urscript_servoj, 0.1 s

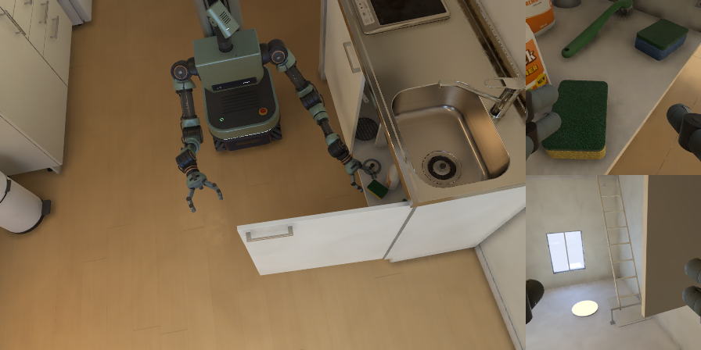R joints 43 4 90 28 -47 -108, 785 -190 478, 95 30 -1, -30 95 -1, 105, tips 0 -62 146, 12 61 146, -12 61 147. L joints 20 26 66 -17 -36 138, 673 569 94, 72 52 -46, 58 -81 -1, 81, tips 0 49 146, 12 -49 146, -12 -48 147. Torso joints 62. Camera 1495 103 2041, -45 -2 -89, 16 98 -11
servoj([0.7532, 0.0654, 1.5770, 0.4869, -0.8131, -1.8800]) # right
rq_move(42) # right
set_thumb([0.000, -0.062, 0.146]) # right
set_index([0.012, 0.061, 0.146]) # right
set_middle([-0.012, 0.061, 0.147]) # right
servoj([0.3501, 0.4561, 1.1567, -0.2927, -0.6237, 2.4019]) # left
rq_move(92) # left
set_thumb([0.000, 0.049, 0.146]) # left
set_index([0.012, -0.049, 0.146]) # left
set_middle([-0.012, -0.048, 0.147]) # left
set_torso([0.062])

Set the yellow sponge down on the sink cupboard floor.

set_index([0.012, 0.061, 0.147]) # right
servoj([0.3869, 0.4796, 1.0108, -0.2927, -0.5088, 2.4165]) # left
set_thumb([0.000, 0.050, 0.145]) # left
set_index([0.012, -0.048, 0.147]) # left
set_middle([-0.012, -0.047, 0.147]) # left
